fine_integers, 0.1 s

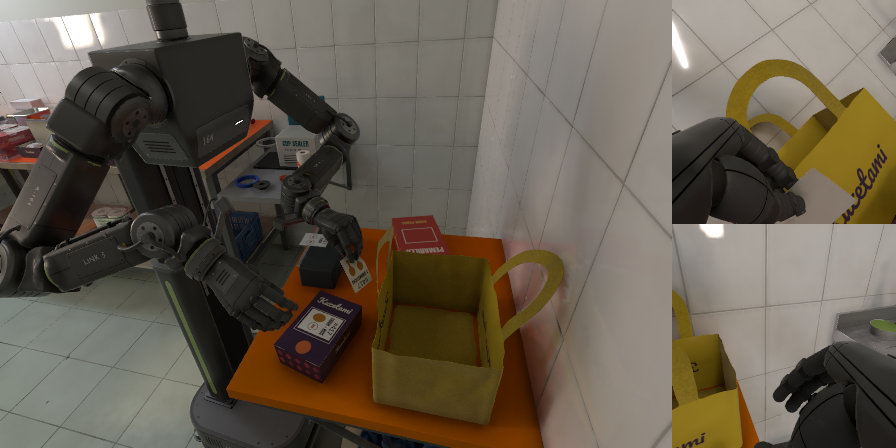R 400 -310 236, 44 44 -78, 77 -63 8, 34, tips 13 16 104, 18 62 105, 3 62 105, -11 63 103, -23 65 92. L 434 -91 162, 52 -25 -82, -74 35 -58, 0, tips 13 -33 105, 18 -44 105, 3 -43 106, -10 -38 102, -23 -40 92. Base. Camera 641 -651 622, -33 78 -53, 94 34 -8
40010,-31015,23608,-24940,-12289,-9249,3391,1294,1564,10407,1787,6218,10539,332,6212,10476,-1092,6316,10253,-2296,6490,9183,43364,-9130,16193,-14579,22987,-7335,0,1281,-3344,10507,1810,-4361,10548,319,-4288,10556,-999,-3806,10234,-2299,-4004,9198,0,0,0

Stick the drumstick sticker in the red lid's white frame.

40065,-31066,23577,-24941,-12288,-9237,3390,1307,1552,10407,1865,6187,10538,328,6227,10497,-1095,6293,10249,-2290,6508,9181,43930,-7328,15918,-15122,22523,-7164,0,1268,-3904,10301,1773,-4098,10450,338,-4068,10456,-1045,-3834,10230,-2290,-4001,9198,-26,17,2
